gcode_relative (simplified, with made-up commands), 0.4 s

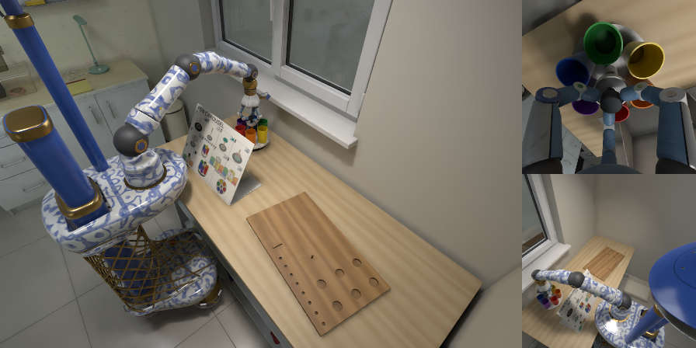R 654 103 886, 0 0 -100, -79 -61 0, 29, tips 0 -22 131, 21 13 133, -18 11 132. Base. Camera -62 -865 1675, 45 55 -70, 78 -63 0

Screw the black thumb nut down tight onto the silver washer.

G91 G1 X0.6 Y0.0 Z1.0 A0.0 B-0.4 C47.1 S33.6
M100 (thumb) 0.0 -3.0 0.7
M100 (index) 2.5 0.5 -0.2
M100 (middle) -1.1 1.3 0.7
